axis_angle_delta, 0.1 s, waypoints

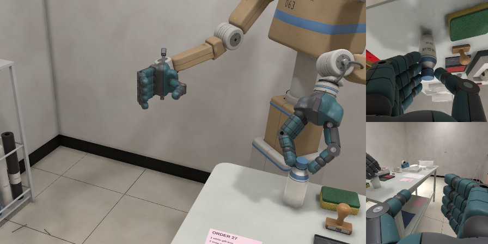R 682 53 152, 42 91 0, 91 -42 -1, 77, tips 0 -53 181, 43 50 184, 14 50 184, -14 50 184, -43 50 184. L 474 535 133, 45 30 -84, -55 83 0, 30, tips 0 31 180, 43 -24 183, 14 -24 183, -14 -24 183, -43 -24 183. Camera 1120 1140 638, -39 -80 -45, -91 41 5

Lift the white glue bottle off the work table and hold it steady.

right position: 0.0 0.0 0.0; gripper: 7.8; thumb: 0.0 0.0 0.0; index: 0.0 0.0 0.0; middle: 0.0 0.0 0.0; ring: 0.0 0.0 0.0; little: 0.0 0.0 0.0
left position: 0.1 -0.1 0.0; rotation: 0.27 -0.29 0.92 0.5; gripper: 2.1; thumb: 0.0 -0.4 0.0; index: 0.0 0.5 0.0; middle: 0.0 0.5 0.0; ring: 0.0 0.5 0.0; little: 0.0 0.5 0.0
